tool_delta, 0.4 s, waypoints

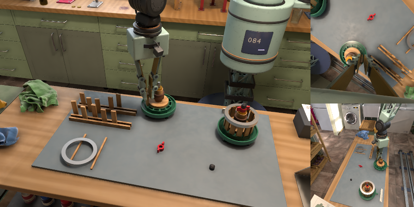R -22 573 785, -1 100 0, -94 -1 -35, 14. Camera 687, 1 62 78, 100 -1 0

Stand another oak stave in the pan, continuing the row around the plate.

R500500481501500499500
